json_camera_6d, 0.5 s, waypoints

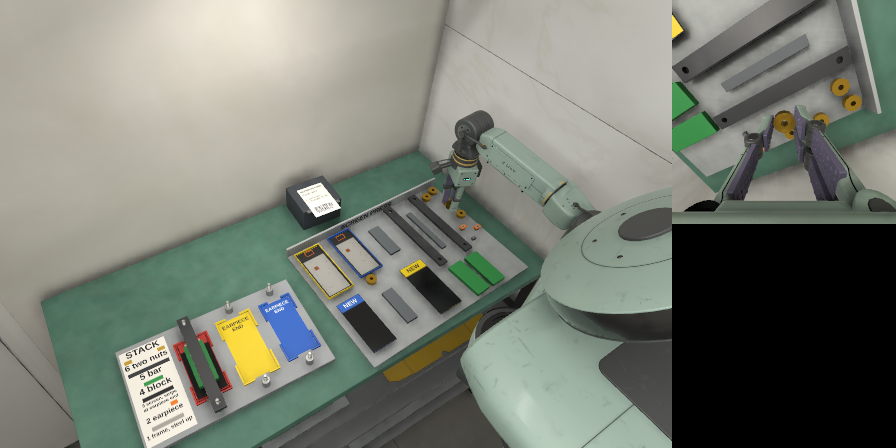R 319 -62 1350, -4 68 73, -12 -73 67, 26. Base. Camera 1021, 4 -68 -73
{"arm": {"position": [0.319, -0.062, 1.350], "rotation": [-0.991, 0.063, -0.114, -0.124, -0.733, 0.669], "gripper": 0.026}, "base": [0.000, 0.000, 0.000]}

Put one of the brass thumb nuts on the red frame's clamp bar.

{"arm": {"position": [0.247, -0.041, 1.267], "rotation": [-0.853, 0.358, -0.379, -0.520, -0.640, 0.565], "gripper": 0.024}, "base": [0.000, 0.000, 0.000]}
